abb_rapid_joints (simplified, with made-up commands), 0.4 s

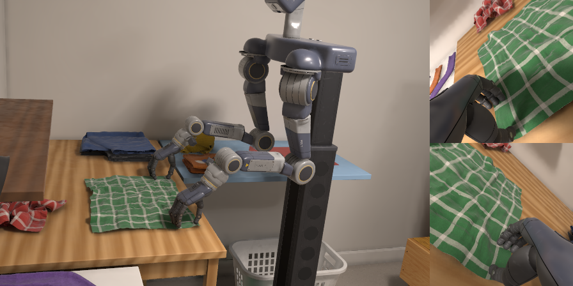R joints 4 -9 -7 107 -2 -59 1, 426 -178 836, 2 0 -100, 100 2 2, 37, tips 16 23 124, 21 75 125, 4 75 126, -12 75 122, -28 77 110. L joints 46 -13 -31 108 3 -60 -17, 416 230 835, 1 0 -100, -100 -3 -1, 47, tips 16 -15 124, 21 -78 125, 4 -78 125, -12 -77 122, -27 -80 109. Torso joints 654. Base. Camera 758 1594 1493, -28 -92 -27, -96 26 9
T_ROB_R: MoveAbsJ [4.3,-9.2,-6.8,106.7,-1.8,-59.2,1.1], v10, fine, tool0;
T_ROB_R: g_MoveTo 36.9;
T_ROB_R: Set_thumb [15.7,23.1,124.1];
T_ROB_R: Set_index [21.0,74.6,125.4];
T_ROB_R: Set_middle [3.9,75.3,125.6];
T_ROB_R: Set_ring [-12.3,75.2,122.0];
T_ROB_R: Set_little [-27.9,77.3,109.5];
T_ROB_L: MoveAbsJ [45.8,-12.9,-31.3,108.0,3.3,-60.3,-16.6], v10, fine, tool0;
T_ROB_L: g_MoveTo 47.4;
T_ROB_L: Set_thumb [15.7,-15.4,124.0];
T_ROB_L: Set_index [20.9,-77.8,125.3];
T_ROB_L: Set_middle [4.1,-77.8,125.0];
T_ROB_L: Set_ring [-12.4,-77.5,122.0];
T_ROB_L: Set_little [-27.2,-80.2,109.2];
Set_torso [653.6];
Set_base [0.0,0.0,0.0];

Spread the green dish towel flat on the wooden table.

T_ROB_R: MoveAbsJ [4.1,-8.2,-7.0,111.4,-1.9,-65.1,1.4], v80, fine, tool0;
T_ROB_R: g_MoveTo 47.5;
T_ROB_R: Set_thumb [15.1,15.7,124.5];
T_ROB_R: Set_index [21.0,77.3,125.6];
T_ROB_R: Set_middle [3.9,77.7,126.0];
T_ROB_R: Set_ring [-12.3,77.6,121.9];
T_ROB_R: Set_little [-27.8,79.5,109.4];
T_ROB_L: MoveAbsJ [45.3,-11.5,-31.9,112.7,2.9,-66.0,-14.8], v80, fine, tool0;
T_ROB_L: g_MoveTo 46.7;
T_ROB_L: Set_thumb [14.7,-15.4,124.0];
T_ROB_L: Set_index [20.9,-77.7,125.4];
T_ROB_L: Set_middle [4.1,-78.4,125.3];
T_ROB_L: Set_ring [-12.4,-77.7,122.0];
T_ROB_L: Set_little [-27.1,-80.3,109.1];
Set_base [0.1,0.0,0.0];
